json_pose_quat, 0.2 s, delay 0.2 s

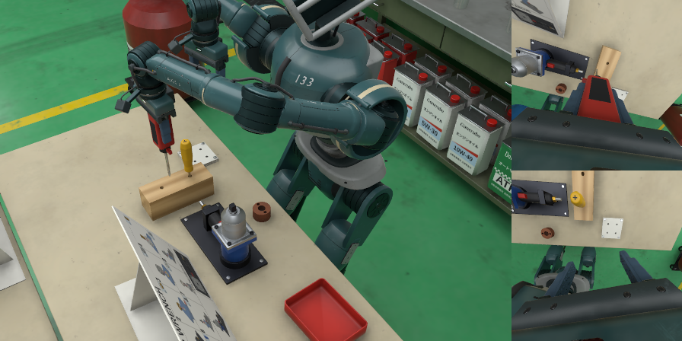R 249 -180 311, 0 0 -100, 28 -96 0, 80. L 430 -87 285, -5 -1 -100, 6 -100 0, 42. Base. Camera 808 954 1163, -39 -62 -68, -85 53 -1
{"right": {"position": [0.249, -0.180, 0.311], "rotation": [0.002, 0.990, 0.141, -0.001], "gripper": 0.080}, "left": {"position": [0.430, -0.087, 0.285], "rotation": [0.002, 0.999, 0.032, -0.026], "gripper": 0.042}, "base": [0.000, 0.000, 0.000]}

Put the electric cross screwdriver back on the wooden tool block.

{"right": {"rotation": [0.002, 0.990, 0.141, 0.000]}, "left": {"position": [0.445, -0.127, 0.263], "rotation": [0.002, 1.000, -0.003, -0.021], "gripper": 0.027}}
